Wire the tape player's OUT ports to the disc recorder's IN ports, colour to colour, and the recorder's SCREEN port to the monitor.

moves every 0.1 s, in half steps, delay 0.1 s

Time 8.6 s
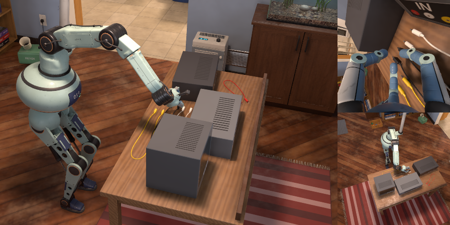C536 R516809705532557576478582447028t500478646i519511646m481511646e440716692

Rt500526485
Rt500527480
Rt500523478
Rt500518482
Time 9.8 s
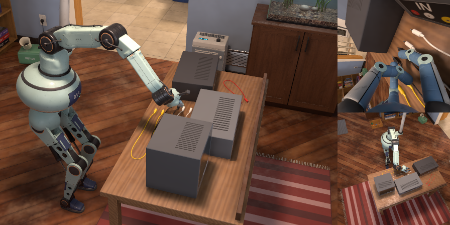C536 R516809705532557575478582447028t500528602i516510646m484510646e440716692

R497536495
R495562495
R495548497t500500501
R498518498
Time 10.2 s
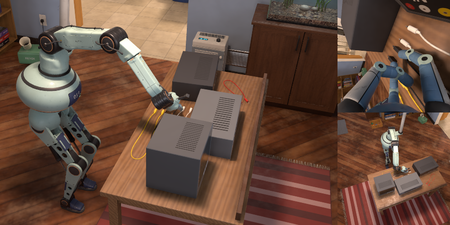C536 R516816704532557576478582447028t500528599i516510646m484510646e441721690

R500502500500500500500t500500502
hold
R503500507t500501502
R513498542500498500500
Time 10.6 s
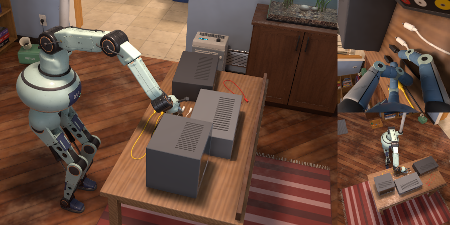C536 R515818704532557576478582447028t500528601i516510646m484510646e441723690

R522500575500496500500
R516514555
R504526519
R491516502
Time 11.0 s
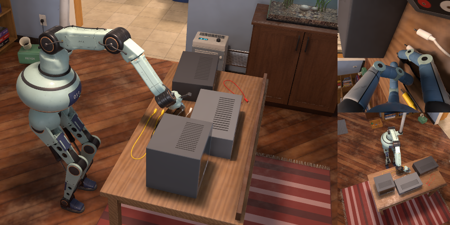C536 R519819715530558576479582447029t500529602i516510646m484510646e444723696

R481504504m499504501
R475502509500500500500m496509503
R476504507m494513505
R476506505m493516505
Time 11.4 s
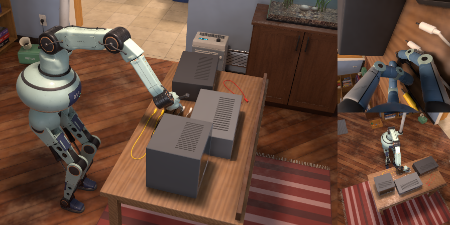C536 R515821716530557576479582447026t500529602i516510646m486505645e443721696

R479510503m491519505
R482508496m489521505
R489502483m489521505
R494494454m489522505
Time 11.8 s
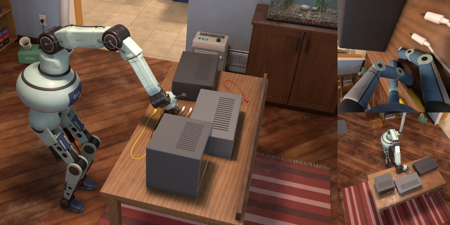C536 R512821717530557576479582447025t500529602i516510646m488506645e443719695

R497490432m490522504
R499494451m490520503
R500498482m497502500
R500498498m504487498
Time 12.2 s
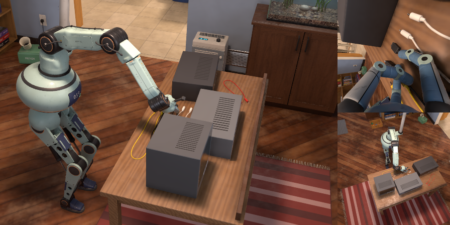C536 R511819706530557576479582447039t500529602i516510646m478527650e440720690

Rm506484497
R502502502m505488497
R509514516493492503500m503494498
R516526528487486503500
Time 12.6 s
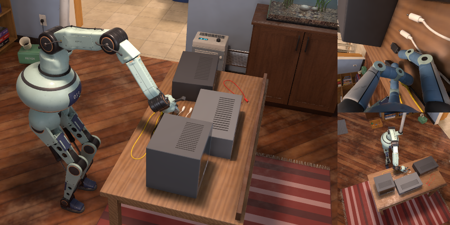C536 R511819706530557576479582447031t500529602i516510646m481513647e441721690

R513528523489490502500
R505524513496496501500m501499500
R501514504
hold
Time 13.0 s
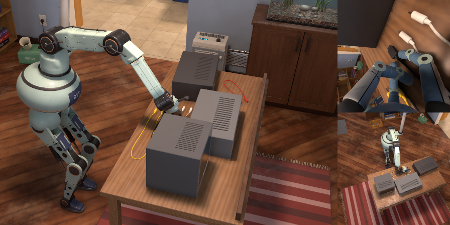C536 R513825711523563574481578440029t500529602i516510646m483510646e443725694

Ri501500501m500501501
R500502500m500502501
Ri502501502m500503502
Rm500504502
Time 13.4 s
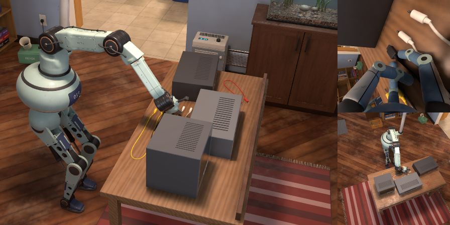C536 R513825711523563574481578440028t500529602i516509646m484508646e444725694

R500504500i502502502m499506502
R502506500i501503501m499507501
R502508502
hold
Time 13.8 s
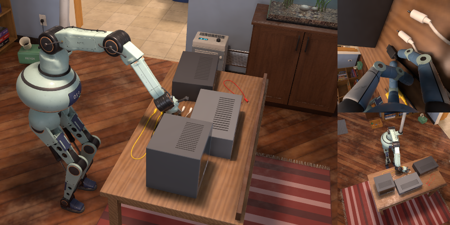C536 R513825711523563574481578440028t500529602i517509647m484508647e444725694

hold
Ri500502499m499503500
Ri499502499m501503500
Ri484492491m516493492
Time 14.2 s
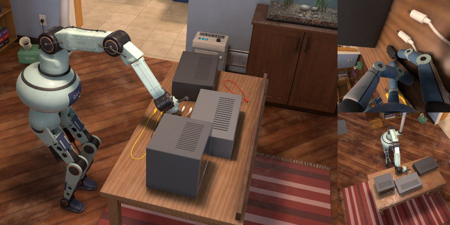C536 R513825711523563574481578440027t500529602i516508647m484508647e444725694

Ri483493491
Ri484493490
Ri485495491m509497495
Rm510497495
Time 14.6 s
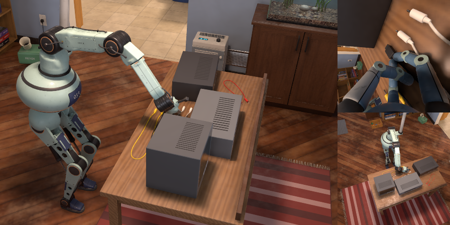C536 R513826711523563574481578440015t500529602i508503642m491503643e444726694

Rt500499499i487497493m510498495
Rt500499498m511499495
Ri489499494
hold
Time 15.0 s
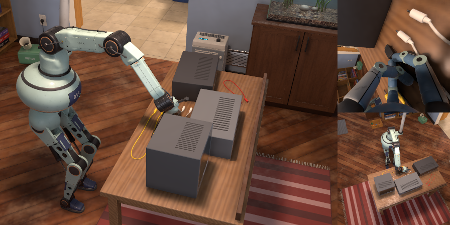C536 R513826711523563574481578440013t500528601i506501641m490502643e444726694

hold
R495458493500510500500
R490418481502520498500
R478420454502528498500
R467448427502532498500
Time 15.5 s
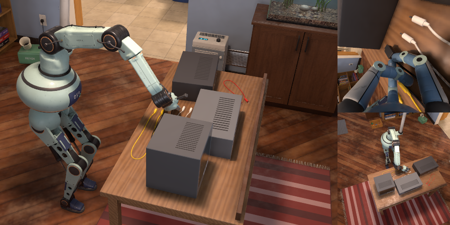C536 R512817709529562573477578442013t500528600i506501641m490502643e441716694

R462474414502534498500
R461490409500534498500
R460498407500534498500
R460498407501534496500
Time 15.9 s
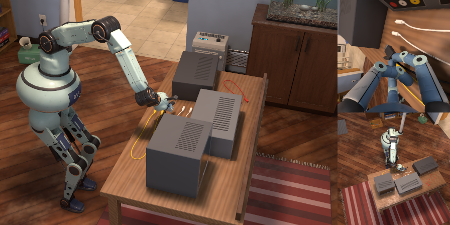C536 R505810691548561563464579451013t500528601i506501641m490502643e432704687

R460498405501536496500
R460500405500536498500
R460500407500534498500
R460498407500534498500
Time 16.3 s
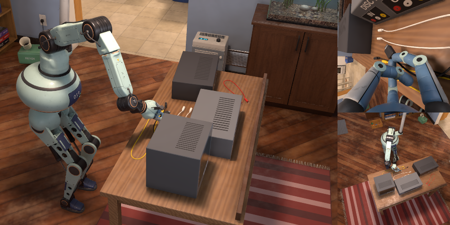C536 R496809670565559548454581462013t500528600i506501641m490502643e423701678

R460498407500536498500
R461498409500536498500
R461498409498534498500
R461498407498534498500
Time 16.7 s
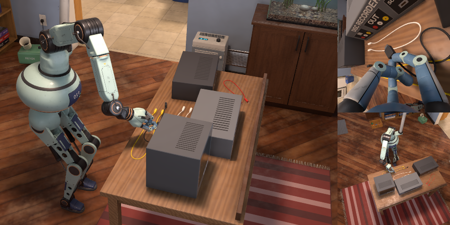C536 R488809649576558530447582476013t500528601i506501641m490502643e415700671

R460498407499536496500
R460500407499536496500
R461500407498536498500
R461498407498536498500
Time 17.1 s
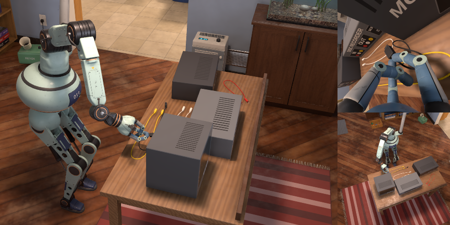C536 R479809628583556508445583490013t500528600i506501641m490502643e409700666

R463502408498536498500
R469508411498536498500
R483526420498530500500
R500544436498524500500
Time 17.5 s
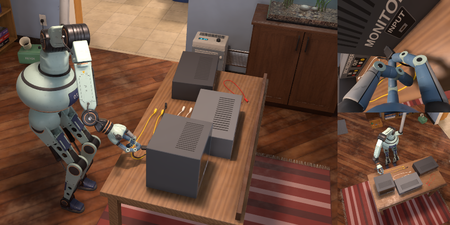C536 R471809607583554486446584504013t500528600i506501641m491502643e404703661

R511548461498516500500
R516538485
R511522496
hold
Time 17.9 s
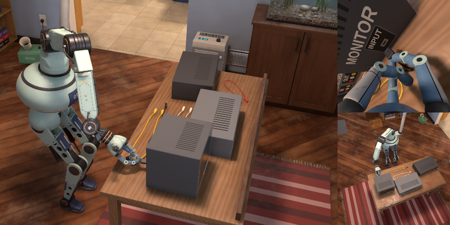C536 R472818597581554476447584510012t500528601i506501641m491502643e405712658

hold
R482474508
R460448514
R445446516
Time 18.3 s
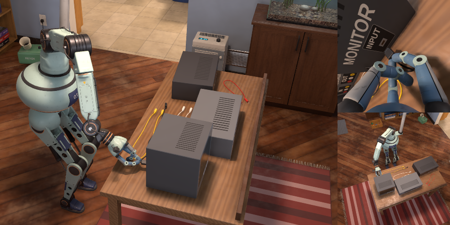C536 R471817597581554475447584510013t500528600i506501641m491502643e405710658

R436460518
R432472520
R432480520
R456490513
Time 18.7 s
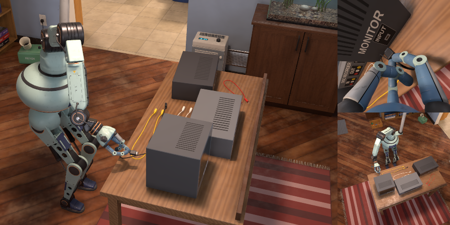C536 R458808601581554475447584510012t500528601i506501641m491502643e398699660

hold
hold
hold
hold
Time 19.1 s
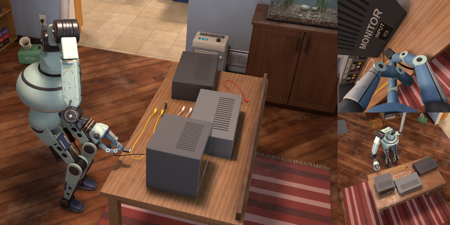C536 R452806603581554475447584510013t500528600i506502641m491502643e395696660

hold
B501503500
B503508500
B505513499
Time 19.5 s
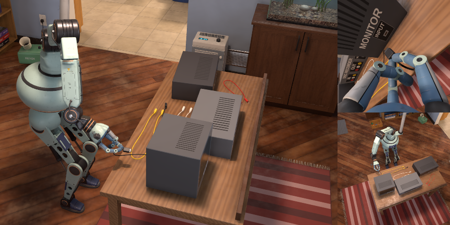C536 R453806603581554476447584510013t500528600i506502641m491502643e395696661

B507518499
B509522499
B511526499
B512530498
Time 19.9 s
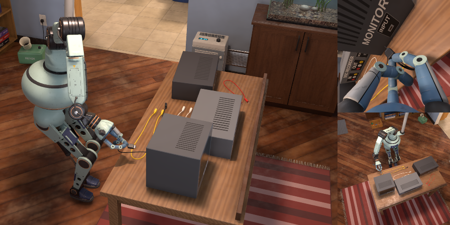C536 R458806610581554475447584510013t500528600i506502641m491501643e400696667

B513533498
B513534498
B514536498
B514536498
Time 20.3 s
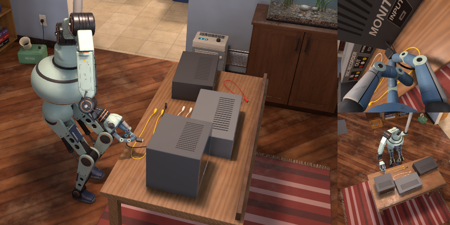C536 R466806623580554475447584510013t500528600i506502641m491502643e408696679

B514535499
B514534499
B513532498
B512530498
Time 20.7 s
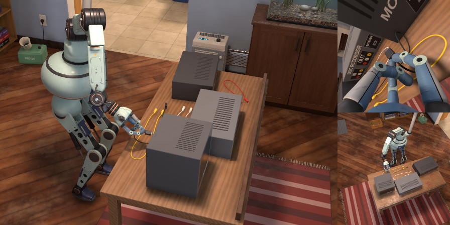C536 R476806636580554474447584510012t500528601i506502641m491502643e418696692

B510526499
B509522499
B507517499
B505512499
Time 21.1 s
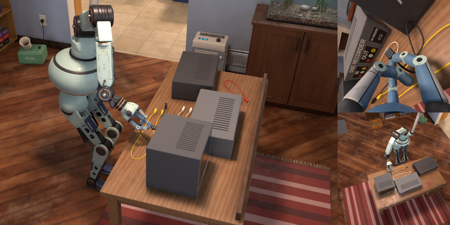C536 R483806645580554474447584511013t500528600i506502641m491502643e426696702

B503507500
hold
hold
hold
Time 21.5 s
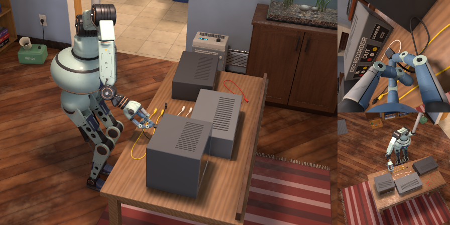C536 R484806647580554474447584511013t500528600i506502641m491502643e428696705

hold
hold
hold
hold
R485500460496504499500
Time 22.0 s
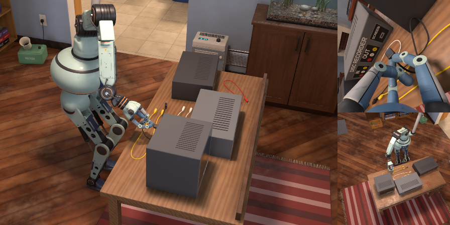C536 R484806647580554474447584511013t500528600i506502641m491502643e428696705

R469502421492508498500
R461504407491510496500
R461502407489512495500
R461502407486512497500
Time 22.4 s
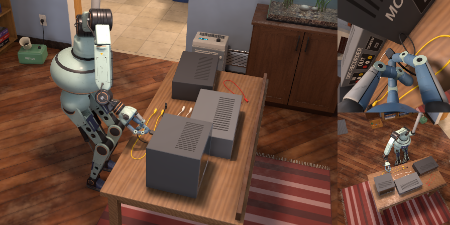C536 R479807633580551468449585509013t500528600i506502641m491502643e424702701

R463502408486514497500
R465506408486514497500
R469514409486514499500
R487532423488512499500
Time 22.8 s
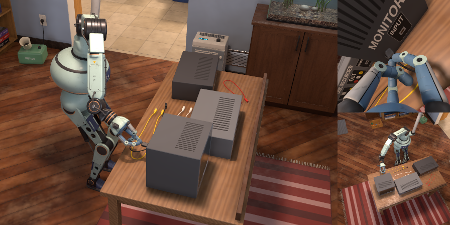C536 R471807612577546457451587505013t500528601i506502641m491502643e419711695

R503548441490510500500
R512548466
R513536487
R509520498498502500500
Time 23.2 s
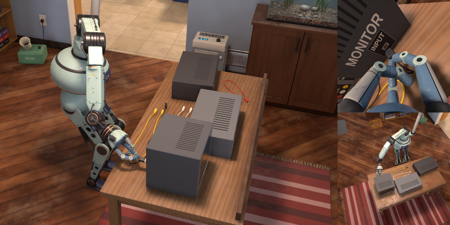C536 R470816599575543449452587503013t500528600i506502641m491502643e418725690

hold
hold
hold
R471468510
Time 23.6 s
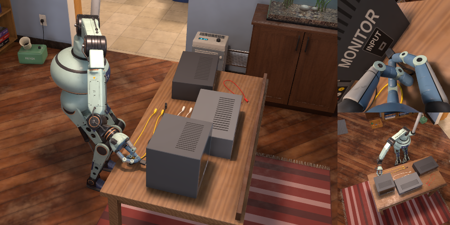C536 R471819599574542448452588502013t500528601i506502641m491502643e419728690

R438440519
R415444524
R404466525
R400480527
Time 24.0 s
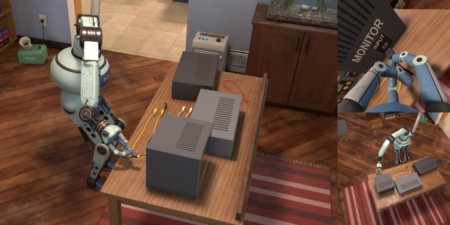C536 R460810602574542448452588502013t500528600i506502641m491502643e413717691

R406488526
R440494519
R480498508
hold
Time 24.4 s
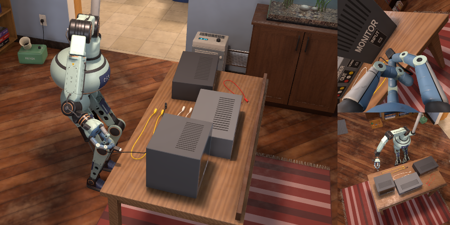C536 R441806607574542448452588502013t500528600i506502641m491502643e403710692

hold
hold
hold
B501498500
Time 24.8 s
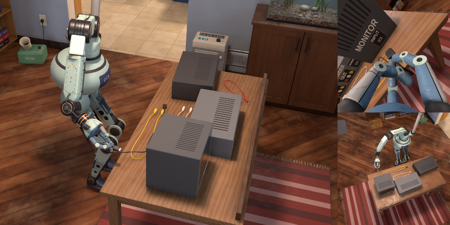C536 R441807607574542448452588502013t500528601i505502641m491501643e402710692

B505494500
B510488500
R501502496 B515482499
B519477499
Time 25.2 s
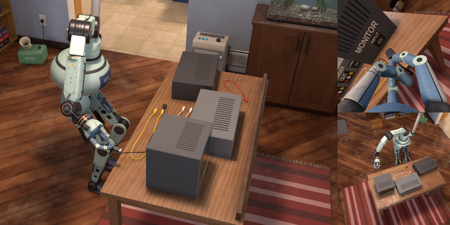C536 R442806605574542448452588502013t500528600i505502641m491501643e404710689

B522474499
B525470499
B527467499
B529465499
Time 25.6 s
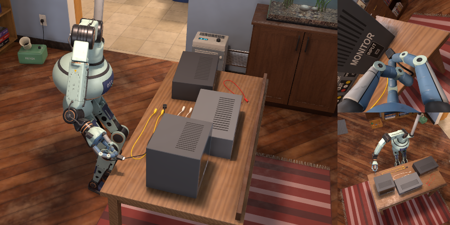C536 R448806591574542448452588503013t500528600i505502641m491501643e409710675

B530465499
B529465499
B528466499
B527468499
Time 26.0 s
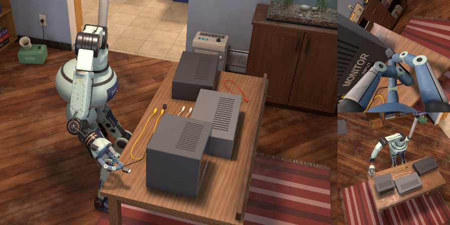C536 R456807572574542448452588503013t500528600i505502641m491501643e417710657

B525470499
B522474499
B518478499
B514483500
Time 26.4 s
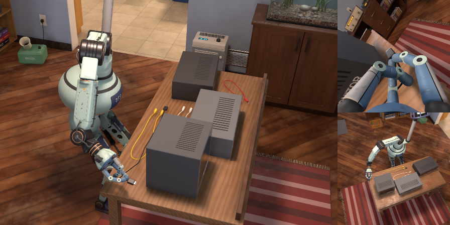C536 R462807556574542447452588503013t500528600i505502641m491501643e424710641

B510489500
B505494500
hold
hold
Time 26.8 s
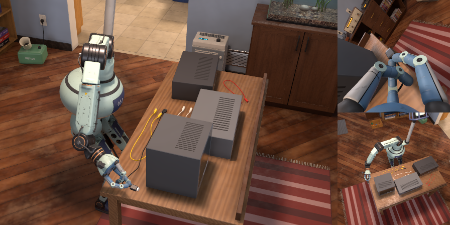C536 R465807549574542447452588503013t500528601i505502641m491501643e427710634

hold
hold
hold
R499516541513500505500
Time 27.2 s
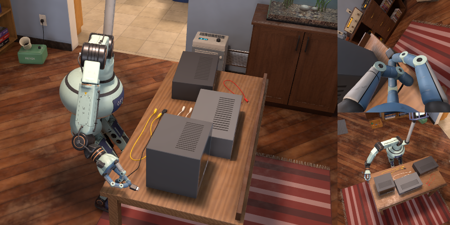C536 R464806549574542447452588503013t500528600i505502641m491501643e427710635

R496530583526500510500
R496536600530500513500
R498538598530500513500
R500544592530500513500
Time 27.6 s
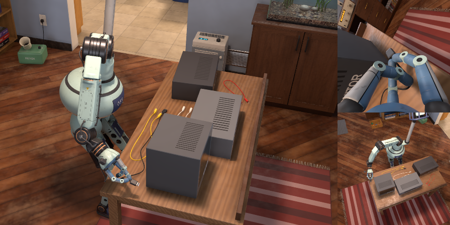C536 R464812564571554454447583516013t500528600i505502641m491501643e428704637

R498548584528502514500
R498548555518502510500
R500540527509500504500
R500524508
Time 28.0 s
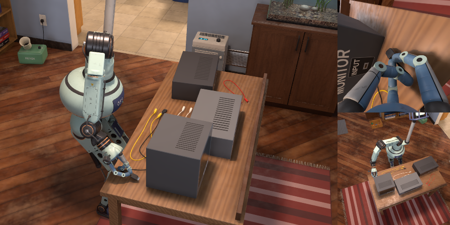C536 R463822581565567464441574531013t500528600i505502641m491501643e431701639

hold
hold
hold
R500502500
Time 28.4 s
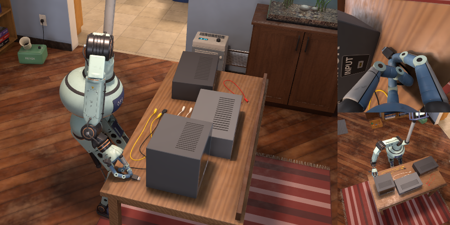C536 R463825582565568465440573532012t500528600i505502641m491501643e431703638

Rt500501502i508505500m493504499
Ri507504499
Rt500500499i507504499m492504499
Ri511506503m490506502
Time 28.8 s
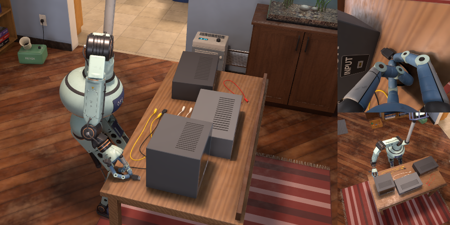C536 R463825582565568465440573532018t500528602i509505640m488503641e431703638

Ri507504505m496505503
Ri502502504m500503504
Ri499500503m503501503
Rt500500501i499500502m503500502
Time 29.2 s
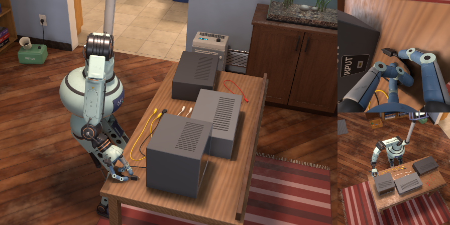C536 R463825582565568465440573532030t500528600i518509644m481509644e431703638

R500500500m504501503
Rt500500502m504502502
Rm503504502
Rm501506500
